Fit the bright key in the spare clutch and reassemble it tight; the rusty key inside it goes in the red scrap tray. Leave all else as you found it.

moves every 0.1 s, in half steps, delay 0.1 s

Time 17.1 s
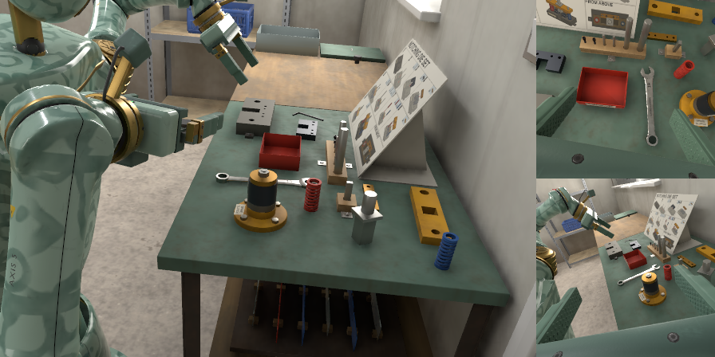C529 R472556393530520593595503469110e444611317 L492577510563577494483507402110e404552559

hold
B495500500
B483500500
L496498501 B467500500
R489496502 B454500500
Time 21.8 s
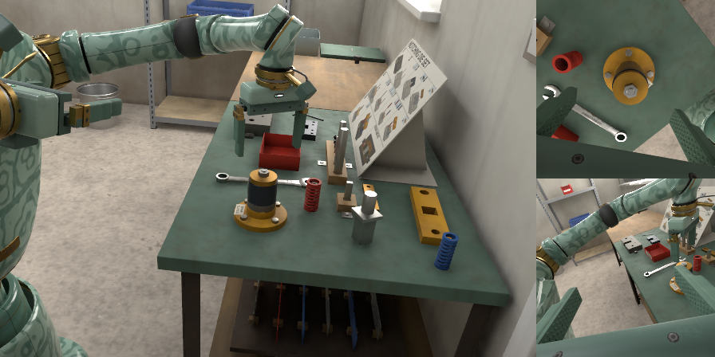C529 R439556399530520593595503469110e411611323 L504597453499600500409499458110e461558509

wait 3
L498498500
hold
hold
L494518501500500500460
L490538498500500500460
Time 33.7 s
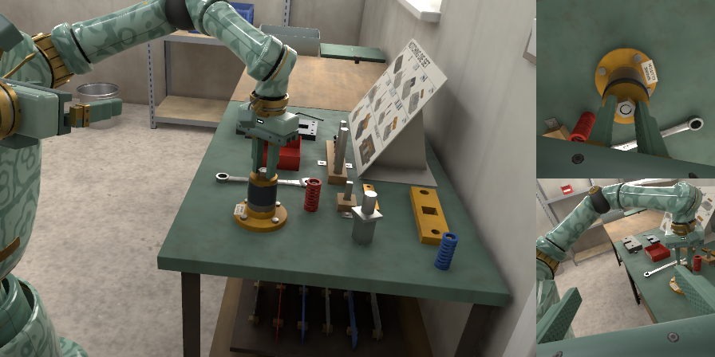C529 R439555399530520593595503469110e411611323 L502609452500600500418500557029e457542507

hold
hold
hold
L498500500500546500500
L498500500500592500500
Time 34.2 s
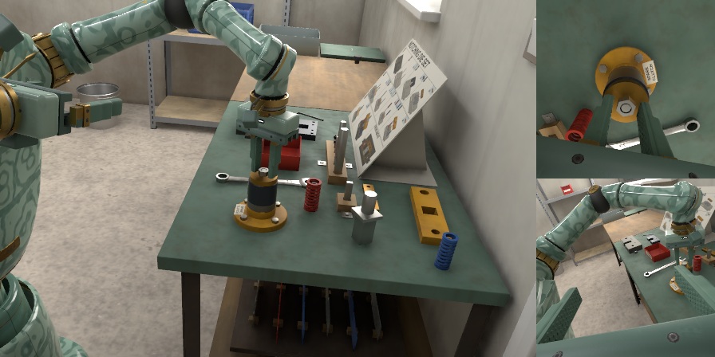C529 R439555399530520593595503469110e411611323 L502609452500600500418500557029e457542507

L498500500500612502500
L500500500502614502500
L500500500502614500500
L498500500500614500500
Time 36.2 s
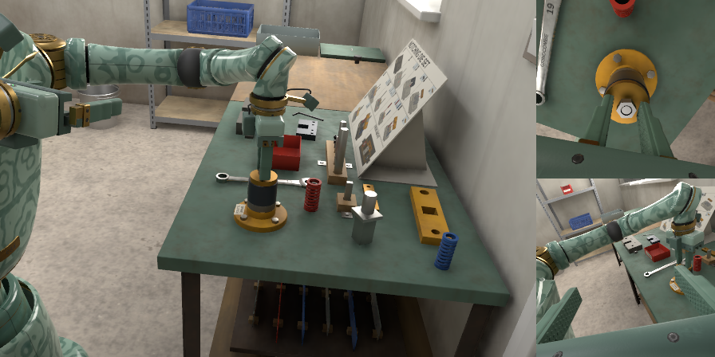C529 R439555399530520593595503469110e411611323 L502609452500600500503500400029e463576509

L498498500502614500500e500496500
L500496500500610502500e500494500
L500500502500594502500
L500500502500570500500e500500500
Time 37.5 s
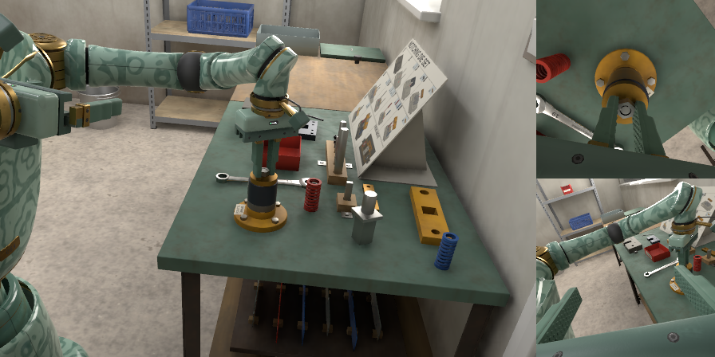C529 R439555399530520593595503469110e411611323 L502609452500600500410500457018e463577508

L498498502500454498500
L498498502500406498500
L500498502500386498500
L500498502500386498500
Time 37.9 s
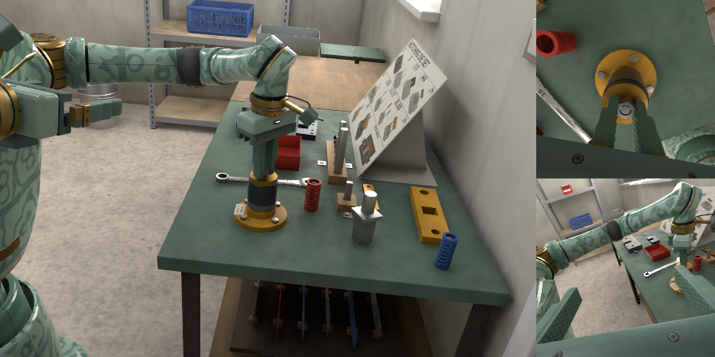C529 R439555399530520593595503469110e411611323 L502609452500600500444500417018e463572509

L500498502500386498500
L500498502500386498500
L500498502500386498500
L500498502500386498500
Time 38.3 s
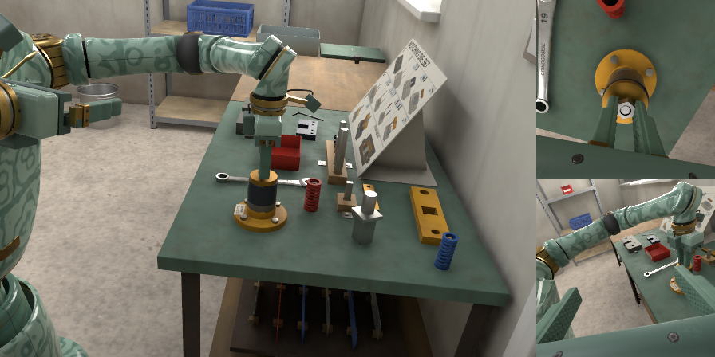C529 R439555399530520593595503469110e411611323 L502609452500600500524500403018e462565511

L500498502500386498500
L500498502500386498500
L500498500500386498500
L500498500500386498500
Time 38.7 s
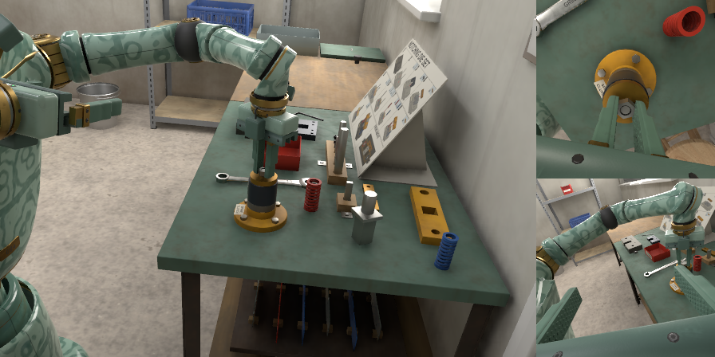C529 R439555399530520593595503469110e411611323 L502609452500600500588500452018e461558511

L500498500500386498500
L500498500498388498500
L500498502498388498500
L500498502500386498500
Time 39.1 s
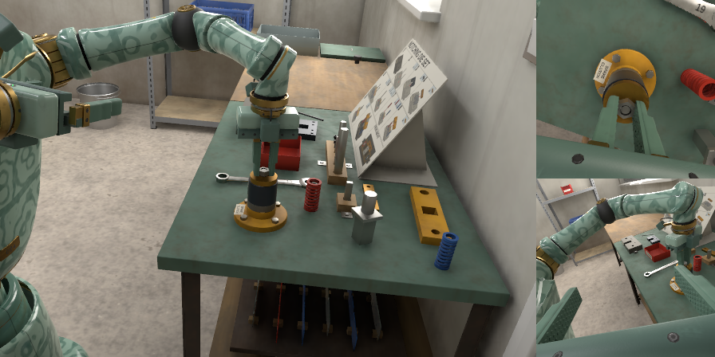C529 R439555399530520593595503469110e411611323 L502609452499600500597501523018e460554510

L500498500500386498500e492462488
L500498500500386498500
L500498500500386498500
L500498500500388498500
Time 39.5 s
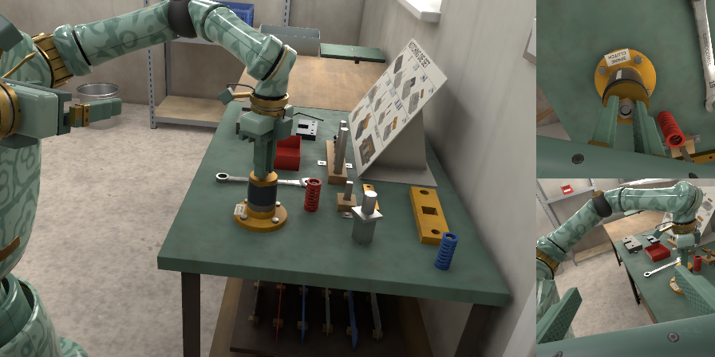C529 R439555399530520593595503469110e411611323 L502609452499600500548501588018e458547509

L500498500500388498500e494486497
L500498500501386496500e498494498
L500498500500386498500e500500500
L500500500500390498500e500502502
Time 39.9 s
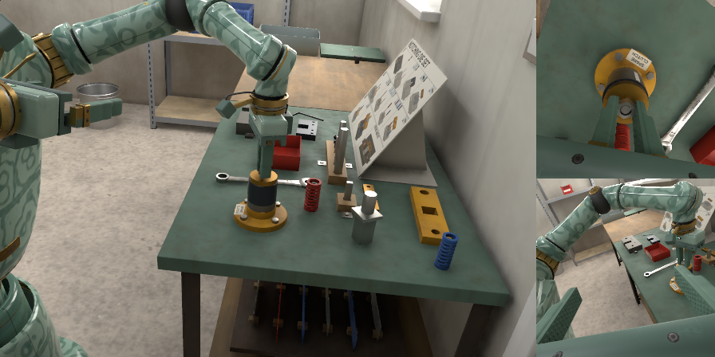C529 R439555399530520593595503469110e411611323 L502609452499600500467500595018e457543507

L500500500498408498500
L500500502498430498511
L500500502500462498500
L500500500500486498500
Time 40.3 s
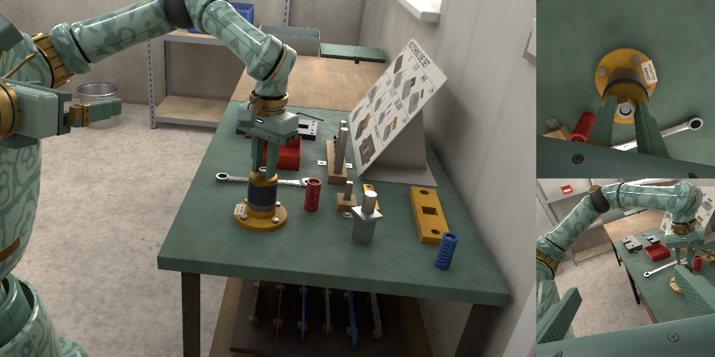C529 R439555399530520593595503469110e411611323 L502610452500600500419500559029e457542507

hold
hold
hold
L500498502500548500500
L498498502502594502500
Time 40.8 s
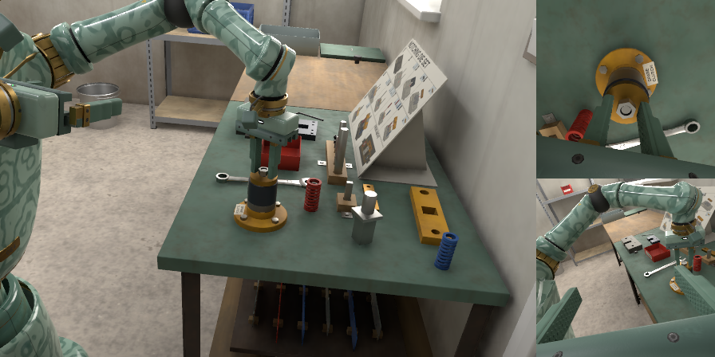C529 R439555399530520593595503469110e411611323 L502610452500600500418500557029e457541507

L498500502502612502500
L500500500500612500500
L500498500500612500500
L498498500502614500500
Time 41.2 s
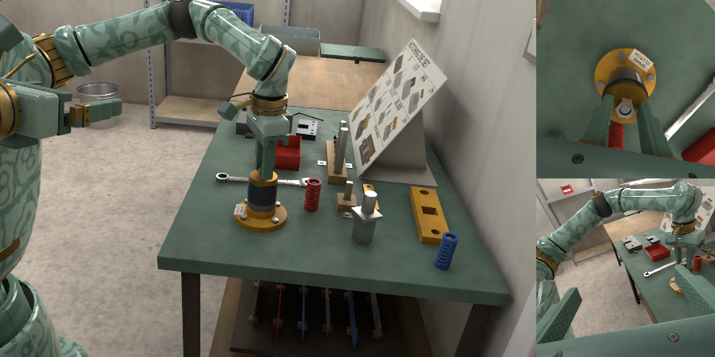C529 R439555399530520593595503469110e411611323 L502609452500600500488500599029e459550510

L498500500502614502500
L498500502502614502500
L500498502502614500500
L500498500502612500500
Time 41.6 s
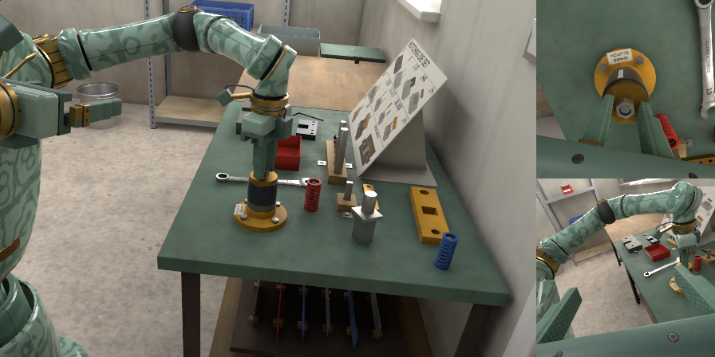C529 R439555399530520593595503469110e411611323 L502609452500600500558500582029e460555511

L498500500500612502500
L498500500500614502500
L498500500500614500500
L498498500502612500500
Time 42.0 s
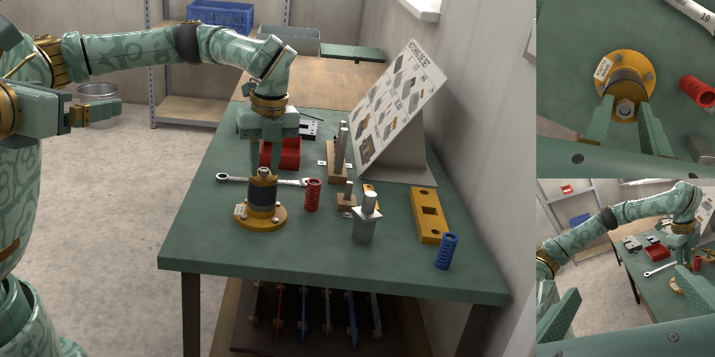C529 R439555399530520593595503469110e411611323 L502609452500600500599501512029e462562511

L498498500502614500500
L498498500500614500500
L500500500500614500500
L500500500500614502500
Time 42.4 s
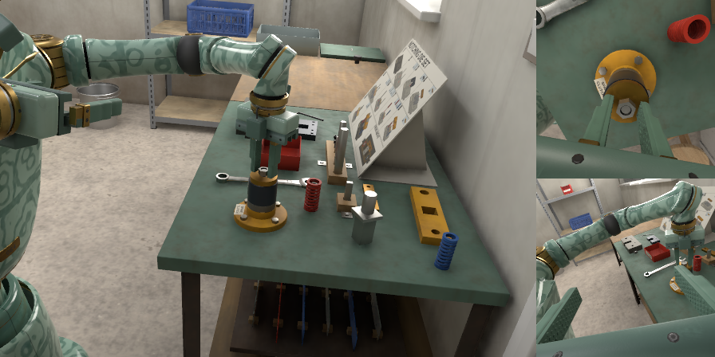C529 R439555399530520593595503469110e411611323 L502609452500600500576500435029e462568510

L498500500502612502500
L498498502502612500500
L498498502500612500500
L500498500500614500500e501512496
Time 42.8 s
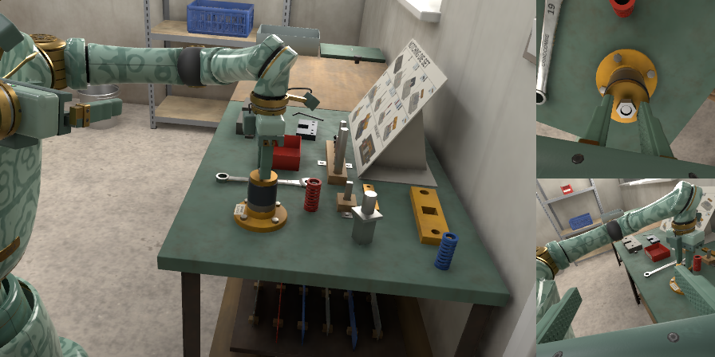C529 R439555399530520593595503469110e411611323 L502609452500600500492500400029e463576508

L500498500500614500500e500498500
L498498500500608500500e500496502
L498498502500592500500
L500500502500570500500e500500500
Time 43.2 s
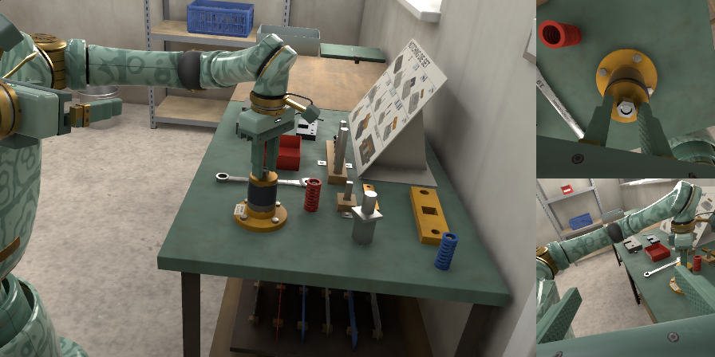C529 R439555399530520593595503469110e411611323 L502608452500600500429500430029e463576508

L500500500500538502500
L500496500500514500500
L498498500
L498500502500500500471
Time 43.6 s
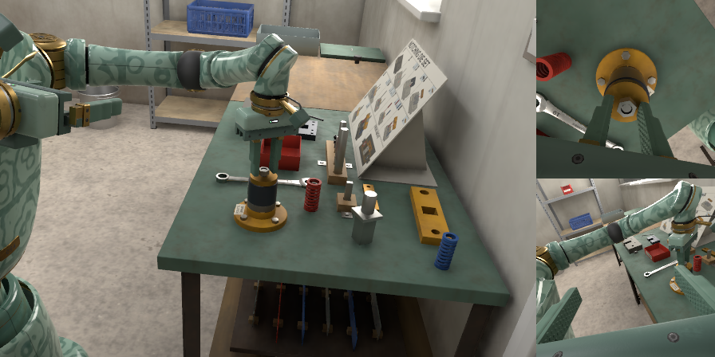C529 R439555399530520593595503469110e411611323 L503608452500600500410500457029e463576508

L498500502
hold
hold
hold
hold
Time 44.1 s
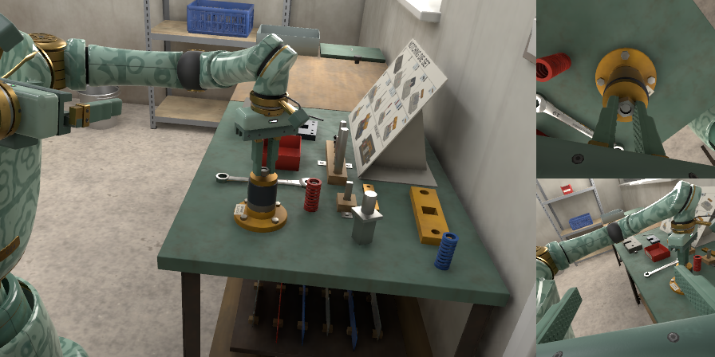C529 R439555399530520593595503469110e411611323 L502609452500600500409500458018e463576508

L500498502500452500500
L500498502500406498500
L500498502500388498500
L502498502500386498500
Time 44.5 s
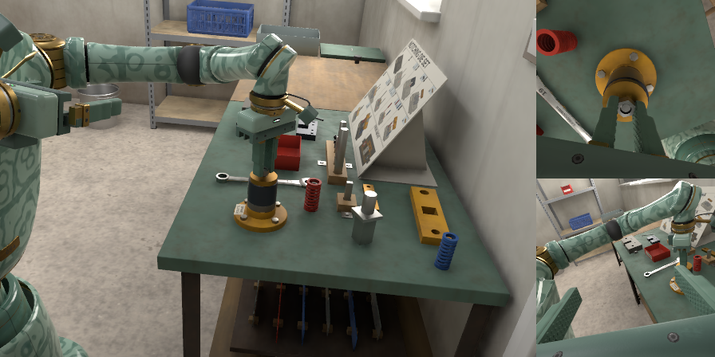C529 R439555399530520593595503469110e411611323 L502609452500600500435500424018e463573509

L502498502500384498500
L502498502500384498500
L502498502500384498500
L502498502500386498500
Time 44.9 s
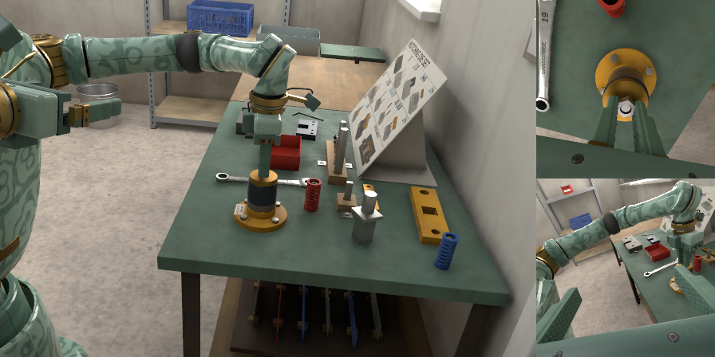C529 R439555399530520593595503469110e411611323 L502609452500600499513500401018e462566511

L501498504500386498500
L501498504500384498500
L501498504500384498500
L501498504500384498500
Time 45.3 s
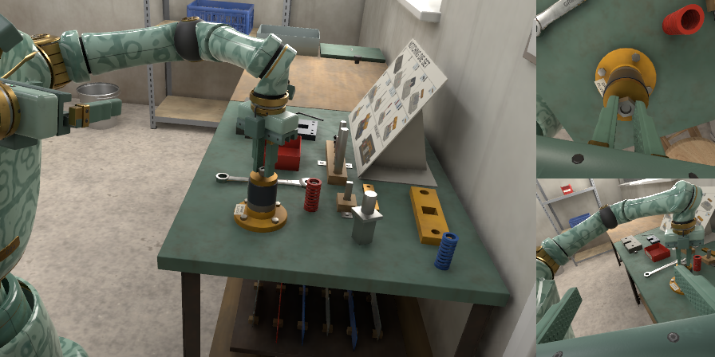C529 R439555399530520593595503469110e411611323 L502609452499600499582500443018e461560511

L501498504500386498500
L501498504500386498500
L501498504500386498500
L499498504500384498500
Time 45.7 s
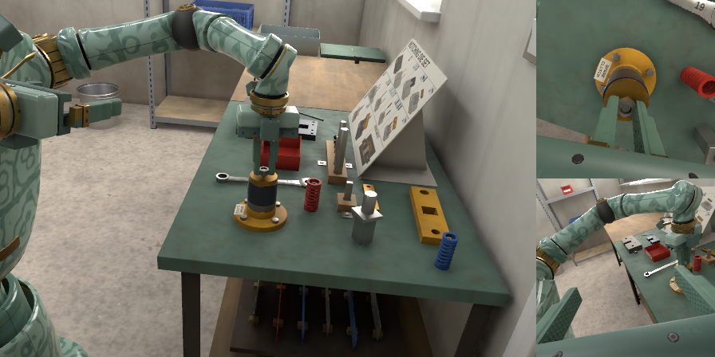C529 R439555399530520593595503469110e411611323 L502609452499600499597501522018e460553511

L499498504500384498500e492462490
L499498504500384498500
L499498504500384498500
L499498504500386498500
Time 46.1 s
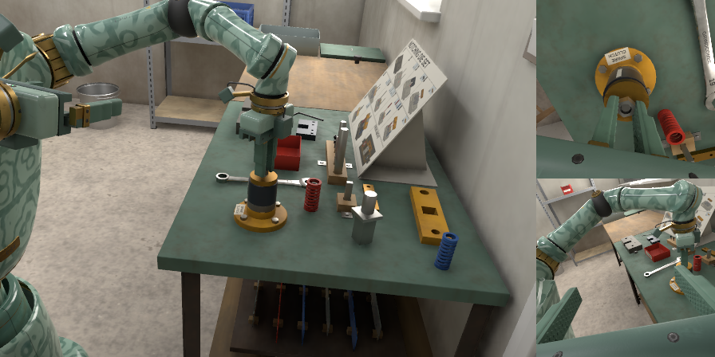C529 R439556399530520593595503469110e411611323 L502609452500600499539501592018e458545508

L499498504500386498500e495484495
L499498504500386498500e500500502
L497498504500386500500e500500500
L498500502500388498500e500500500
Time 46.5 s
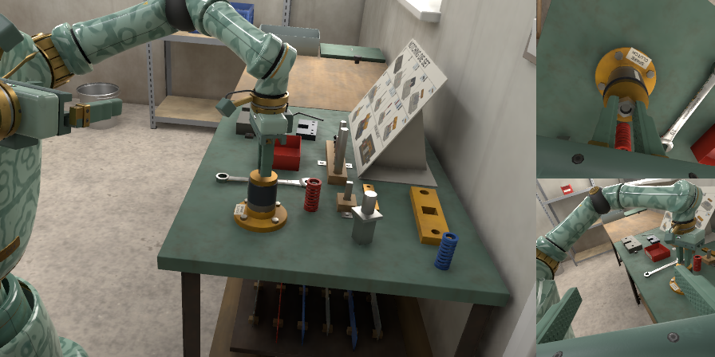C529 R439555399530520593595503469110e411611323 L502609452500600500469500595018e457543508

L498500502500404498500
L498500502498428500511
L500500502500460500500
hold
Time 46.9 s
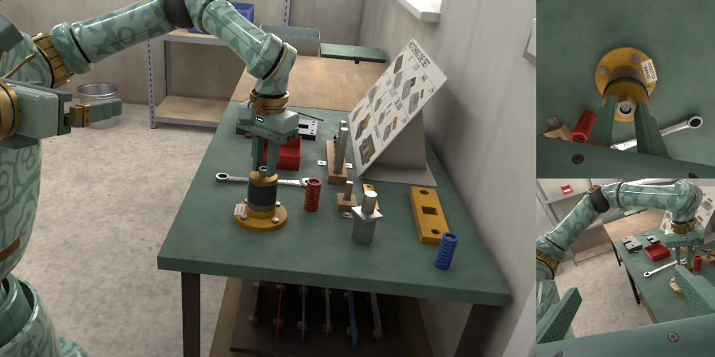C529 R439555399530520593595503469110e411611323 L502609452499600500418499557029e457541507

L498498500
hold
hold
hold
R513514508495502503497 L500498500500546500500
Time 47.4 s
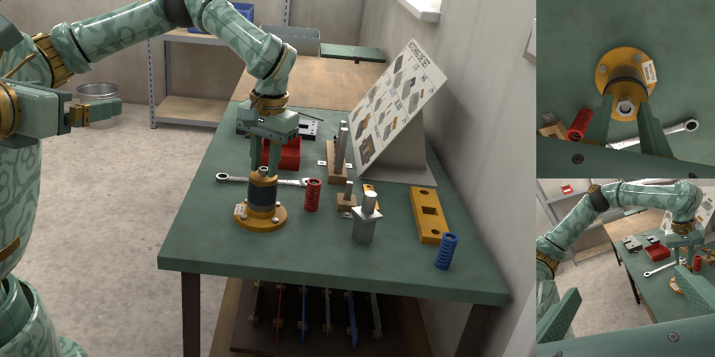C529 R439555399530520593595503469110e411611323 L502609452500600500418499557029e457541507

R526528515489506504495 L498498500500592500500
R533534518487508506500 L500500502500612500500
R533534518487508506497 L498500500502614500500
R531534518487508506500 L498500500502614502500
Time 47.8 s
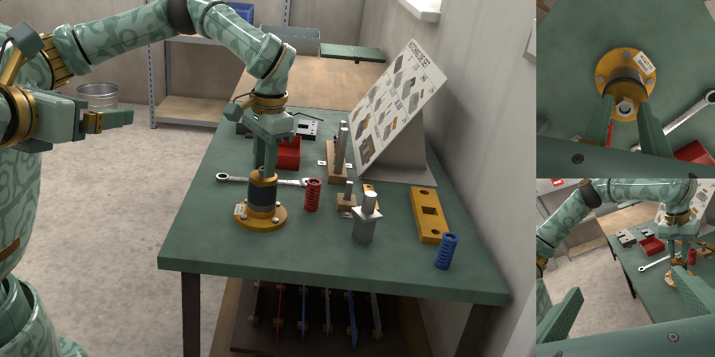C529 R444560402532527591594504466105e411610323 L502609452500600500458500591029e458546509

R531534518487508506497 L498500500502614502500
R531534518489508506500 L500500502500612502500
R531534518489506506497 L500500502500612500500
R531534518487506506500 L500500500502614500500
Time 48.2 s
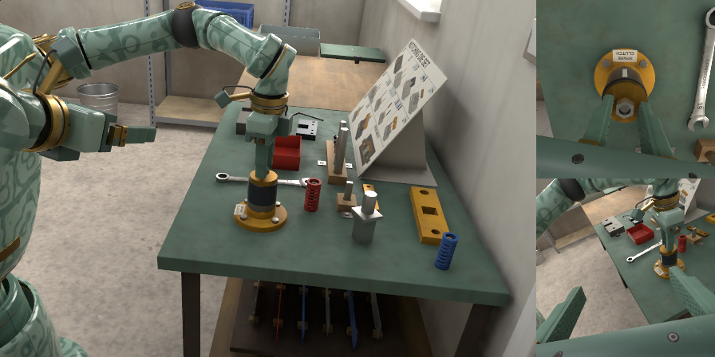C529 R451568405536536586592504460099e413608323 L502609452500600500539500592029e460553511

R531534518487508506497 L498498500502614500500
R531534518487508506500 L498498500500614502500
R532532516487508506500 L498500500500614502500
R532532516487508506500 L498500500502614500500
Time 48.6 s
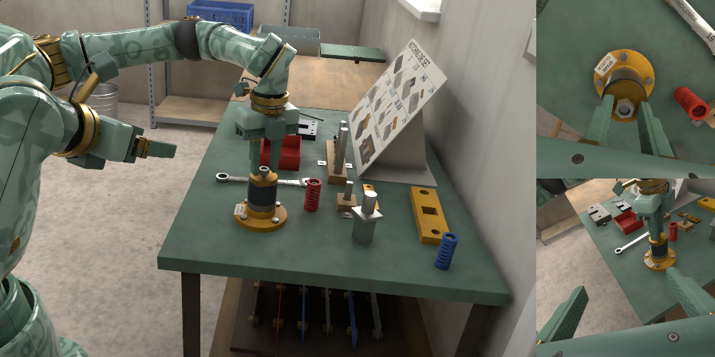C529 R459576410538547580589505455093e417605325 L502608452500600500597501523029e461562511

R531532518487508506495 L498500500502614500500
R531532518487506506500 L498498500500612500500
R531532518489506506497e517496519 L500498500500612500500
R532532516489508504500e517496521 L500500500500614500500
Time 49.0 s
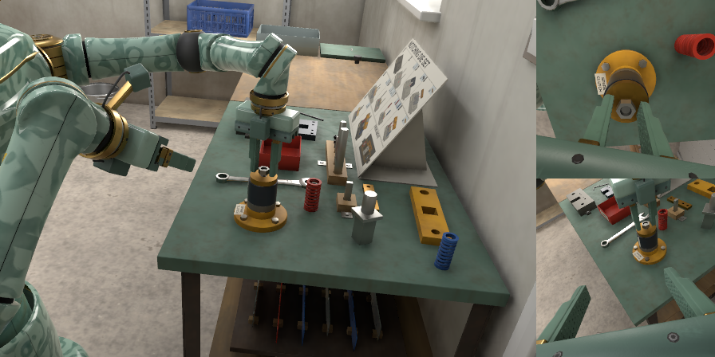C529 R465582413539555574587504451088e420603327 L502608452500600500588500452029e462567511

R530534515487508504497e519492520 L498500500502614502500
R530532515487508506500 L498500500502612502500
R531532518487508506500 L498498500500612500500
R531532518487508506500 L498498500500612500500e501520494
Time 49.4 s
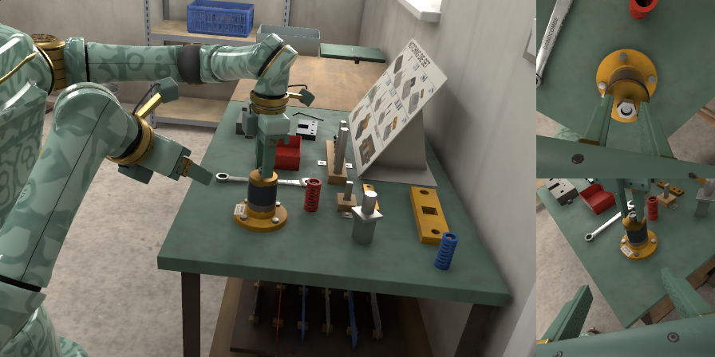C529 R472590416540563566584503446082e424601331 L502608452499600500523500403029e463573509

R529532517487506506495 L498498500500614500500e500506498
R532532516489506506500 L500498500500614500500e500498500
R532530516489508504497 L500498502500610500500e500498500
R530532515487508504500 L500498502500592500500e500496500
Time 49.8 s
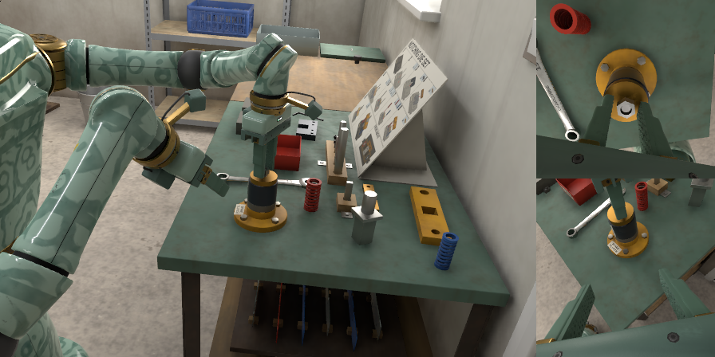C529 R479597420540571558581502441077e428599336 L502608452500600500444500417029e463576508

R528530515487506506500 L498498500500570500500
R517518509 L498498500500538500500
R506506503498502502500
L498498500500502500500
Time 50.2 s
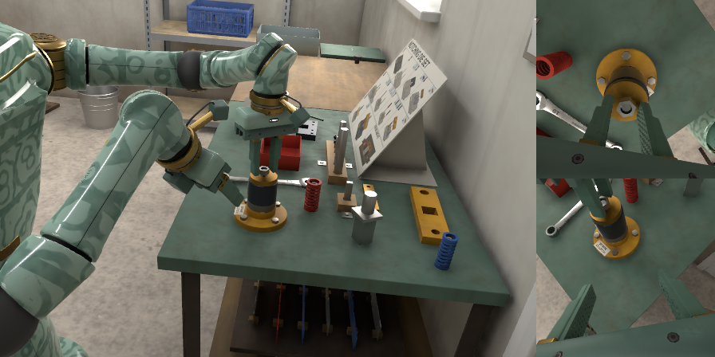C529 R485603423540577550578500438074e431597341 L503608452500600500410500456029e463576508

L498498500500500500471
hold
hold
hold
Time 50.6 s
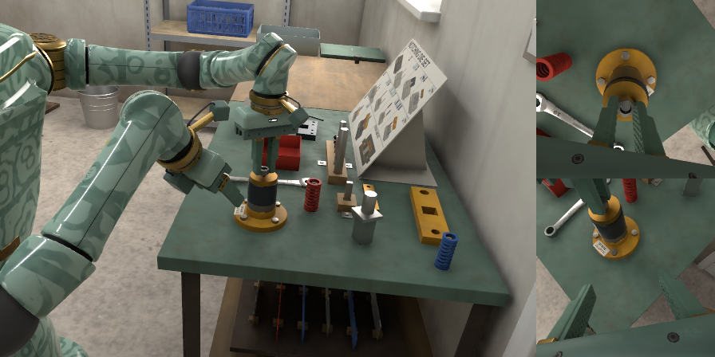C529 R485603423540577550578500438074e431597341 L502608452500600500410500457018e463576508

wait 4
R498498502
hold
hold
hold
L500500502500456500500
L500500502500412500500
L500500502500392498500
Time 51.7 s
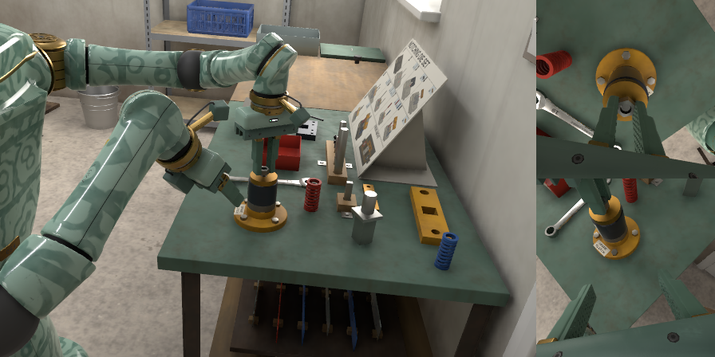C529 R485603423540577550578500438074e432597341 L502608452500600500415500447018e463575508

R500498500 L502500502500390498500
L502500502500390498500
L502500502500390498500
L502500502500390498500
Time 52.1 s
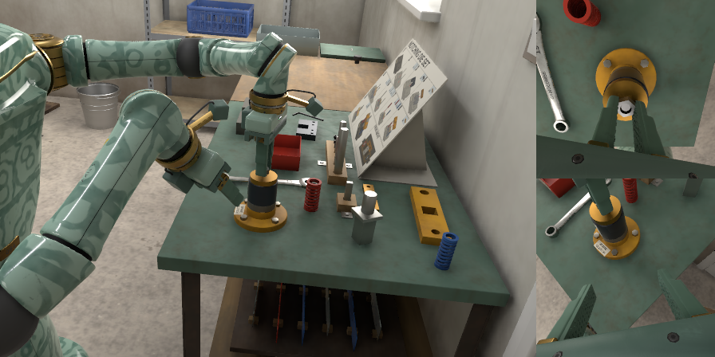C529 R485603423540577550578500438074e432596341 L502608452500600500478500402018e462568510

L502500502500390498500
L502500502500390498500
L502500502500390498500
L501500504500390498500
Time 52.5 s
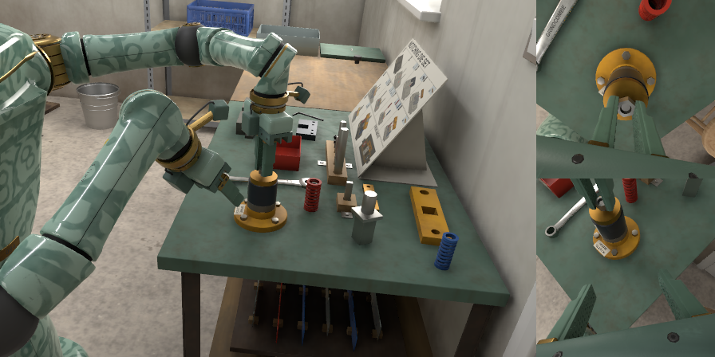C529 R485603423540577550578500438074e432596341 L502608452499600500563500422018e461560511

L501500504500390498500
L501500504500390498500
L501500504500390498500
L501500504500390498500
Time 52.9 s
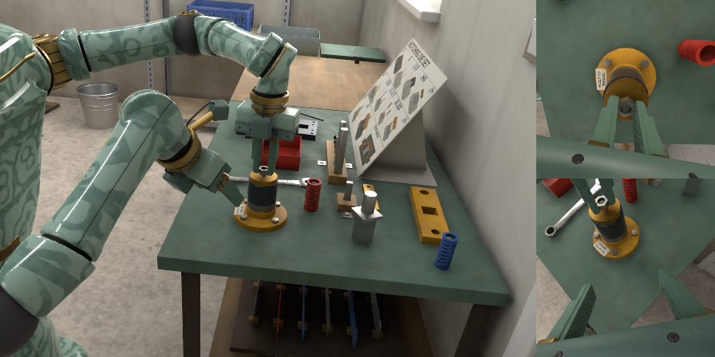C529 R485603423540577550578500438074e432596341 L502608452499600499598501481018e460556511

L501500504502390498500
L499500504502390498500e492462490
L499500504500390498500
L499500504502390498500
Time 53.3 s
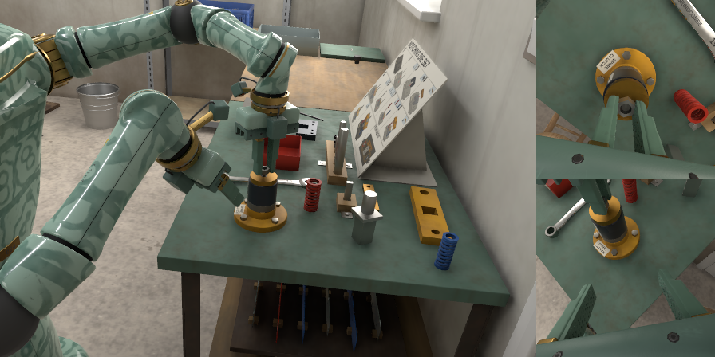C529 R485603423540577550578500438074e432597341 L502608452499600499582501557018e459549510

L499500504502390498500
L499500504500390498500e493478493
L499500504500390498500e496490499
L500500502500390498500e499494496
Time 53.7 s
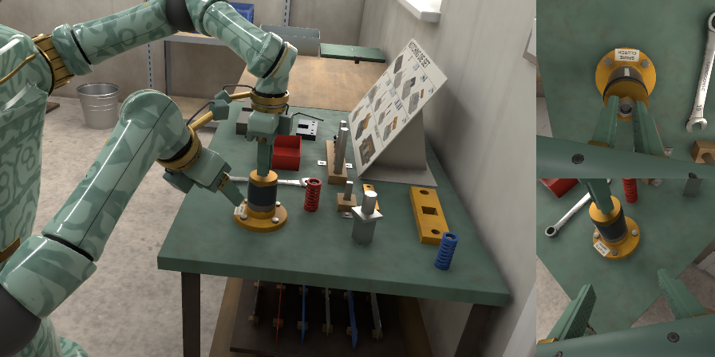C529 R485603423540577550578500438074e432597341 L502608452499600499516501599018e457543508

L500500502500398498500e500500500
L498496502500436500500
L498492502500476500500
L498480500
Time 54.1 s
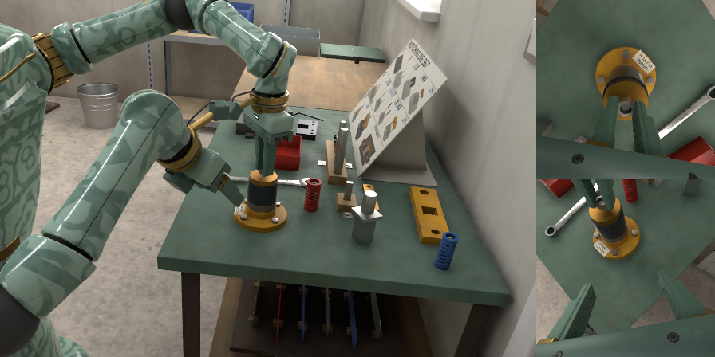C529 R485603423540577550578500438074e432596341 L502608452500600500449500586018e457542508

L500472500
L498468500
L498470500
L498480500
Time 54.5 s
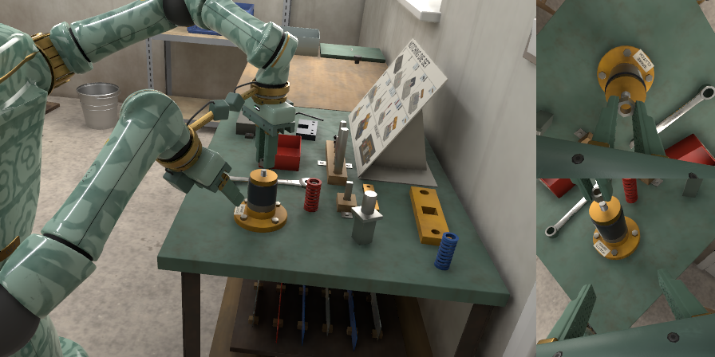C529 R485603423540577550578500438074e432596341 L502603452500600500449500586018e456540507

hold
hold
hold
L507498517500540500500
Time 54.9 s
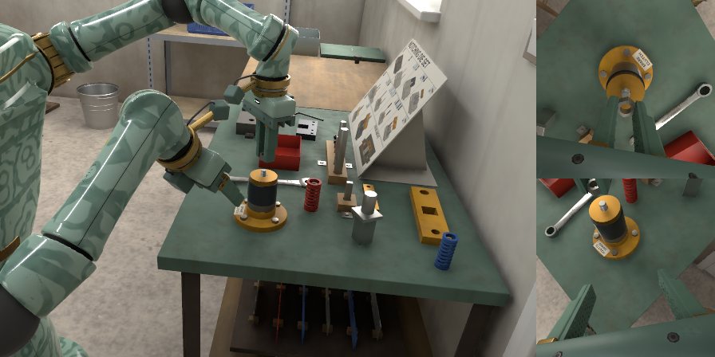C529 R485603423540577550578500438074e432596341 L502601452500600500449500586018e456539507

L516498533500580500500
L523500543500596502500
L523502543502596500500
L521500542502596500500
